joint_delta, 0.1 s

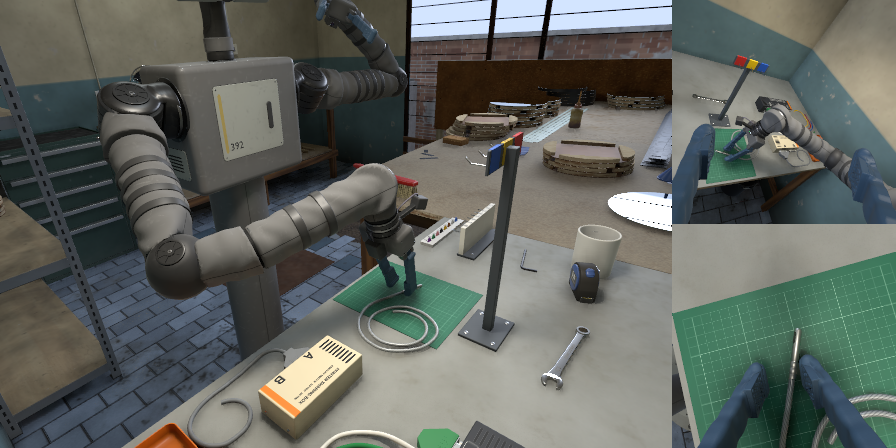R joints 57 21 -66 99 -146 103 -48, 498 30 26, 3 34 -94, 99 -10 0, 30. L joints 50 78 50 143 -81 108 33, 197 248 527, 73 -60 -33, -47 -79 40, 124. Camera 871 -576 495, -61 67 -42, 76 65 -5

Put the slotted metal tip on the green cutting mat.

R522512513520515530497500
